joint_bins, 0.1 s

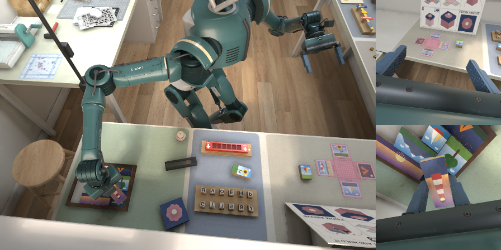R joints 85 134 -98 86 -86 80 141, 25 -702 84, -1 0 -100, 18 98 0, 38. L joints 23 43 -11 138 -121 63 -5, 446 131 255, 68 -65 -34, -73 -64 -22, 110. Torso joints 307. Base. Camera 389 -701 907, -31 40 -86, 81 58 -2

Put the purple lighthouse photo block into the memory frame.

128 129 127 119 130 127 133 71 128 128 128 128 128 128 128 255 128 128 128 128
